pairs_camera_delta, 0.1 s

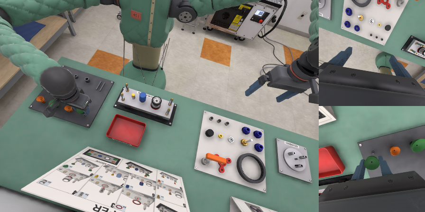R -330 15 632, -13 43 89, -95 -32 2, 38. L 375 -38 530, -13 43 89, -98 -18 -6, 110. Base. Camera 678, 13 -43 -89

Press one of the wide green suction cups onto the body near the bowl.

R: position x=+24 y=-13 z=-21 grip=-12 | L: position x=+0 y=+0 z=+0 rotation rx=+0.0 ry=+0.0 rz=+0.0 | base forward=+0 left=+0 turn_left=+0.0
